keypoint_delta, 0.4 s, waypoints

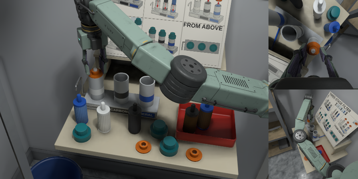R -123 628 850, 0 100 0, -92 0 -39, 41. Base. Camera 791, 1 65 76, 100 -1 0

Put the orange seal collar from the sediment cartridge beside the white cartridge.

R500501500484501493517501507 B499500500
